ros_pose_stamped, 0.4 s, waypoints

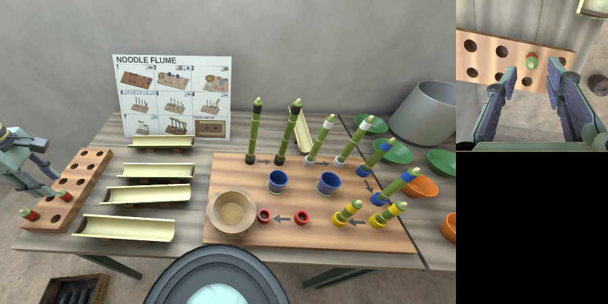R 550 408 119, 0 0 -100, -100 0 0, 40. Base. Head -8 48. Camera 234 -11 518, 66 -9 -74, -14 -99 0
pose: {position: {x: 0.5500, y: 0.4075, z: 0.1191}, orientation: {x: 0.707, y: -0.707, z: 0.000, w: 0.001}}
gripper: {position: 0.0405}
base: {forward: 0.0000, left: 0.0000, turn_left: 0.000}
head: {pan: -0.140, tilt: 0.839}

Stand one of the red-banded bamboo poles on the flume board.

pose: {position: {x: 0.5511, y: 0.4071, z: 0.0572}, orientation: {x: 0.707, y: -0.707, z: 0.001, w: 0.001}}
base: {forward: 0.0000, left: 0.0001, turn_left: 0.000}
